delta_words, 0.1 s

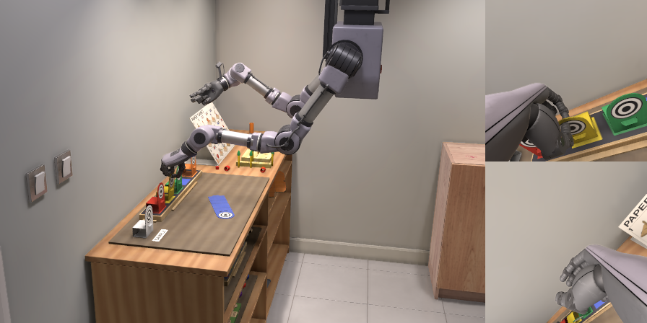R -202 486 2445, -45 5 -89, -70 60 39, 18, tips 15 30 124, 22 63 125, 5 63 125, -11 40 66, -27 38 59. L -271 732 2059, -12 98 13, 99 12 -1, 0, tips 16 -39 108, 21 -50 110, 5 -45 62, -12 -43 55, -28 -41 51. Base. Camera 853, 0 31 95, 100 0 0

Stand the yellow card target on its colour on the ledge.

R right 0 close 1t500501500i500500500m500500500r500500500l500500500 L down 8 tipaway 0 open 1t502492496i499508495m500500500r500500500l500500500 B500500500
